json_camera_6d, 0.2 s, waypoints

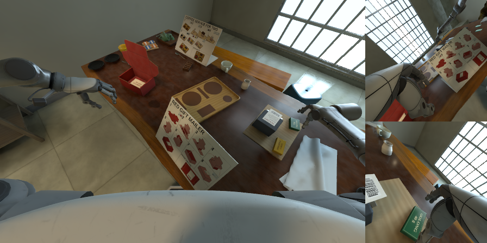R 729 -18 801, 0 54 84, 38 -78 50, 102, tips 9 -8 134, 26 110 135, 7 111 135, -11 43 71. L -329 -78 562, 16 47 87, -89 44 -8, 49, tips 13 -18 134, 25 -83 136, 7 -83 135, -12 -84 131. Base. Head 0 57. Camera 755, 0 -54 -84
{"right": {"position": [0.729, -0.018, 0.801], "rotation": [-0.924, -0.322, 0.206, 0.382, -0.777, 0.501], "gripper": 0.102, "thumb": [0.009, -0.008, 0.134], "index": [0.026, 0.110, 0.135], "middle": [0.007, 0.111, 0.135], "ring": [-0.011, 0.043, 0.071]}, "left": {"position": [-0.329, -0.078, 0.562], "rotation": [0.424, 0.761, -0.491, -0.892, 0.444, -0.082], "gripper": 0.049, "thumb": [0.013, -0.018, 0.134], "index": [0.025, -0.083, 0.136], "middle": [0.007, -0.083, 0.135], "ring": [-0.012, -0.084, 0.131]}, "base": [0.000, 0.000, 0.000], "head": [0.000, 0.998]}

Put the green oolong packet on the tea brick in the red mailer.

{"right": {"position": [0.730, 0.002, 0.833], "rotation": [-0.920, -0.330, 0.212, 0.392, -0.773, 0.499], "gripper": 0.103, "thumb": [0.009, -0.008, 0.134], "index": [0.026, 0.110, 0.135], "middle": [0.007, 0.111, 0.135], "ring": [-0.011, 0.044, 0.071]}, "left": {"position": [-0.328, -0.078, 0.563], "rotation": [0.424, 0.761, -0.491, -0.892, 0.444, -0.082], "gripper": 0.049, "thumb": [0.013, -0.019, 0.134], "index": [0.025, -0.083, 0.136], "middle": [0.007, -0.083, 0.135], "ring": [-0.012, -0.084, 0.131]}, "base": [0.000, 0.000, 0.000], "head": [0.002, 0.997]}
